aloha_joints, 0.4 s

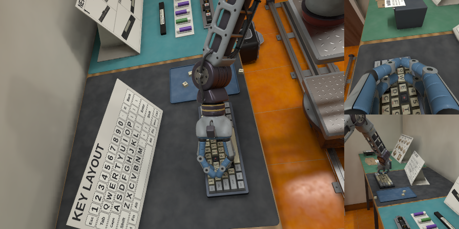R joints -41 45 98 -86 -29 144, 754 565 55, 10 73 -68, 99 -14 0, 0, tips 18 -7 147, 18 5 147, -18 12 147, -18 -15 147. Torso joints 405. Base. Camera 736 840 731, 16 -57 -81, -98 3 -21
[-0.709, 0.790, 1.711, -1.495, -0.511, 2.515, 0.00, 0.018, -0.007, 0.147, 0.018, 0.005, 0.147, -0.018, 0.012, 0.147, -0.018, -0.015, 0.147, 0.405, 0.000, 0.000, 0.000]

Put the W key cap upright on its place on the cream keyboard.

[-0.707, 0.788, 1.712, -1.487, -0.512, 2.499, 0.19, 0.018, -0.022, 0.147, 0.018, 0.023, 0.147, -0.018, 0.023, 0.147, -0.018, -0.022, 0.147, 0.405, 0.000, 0.000, 0.000]
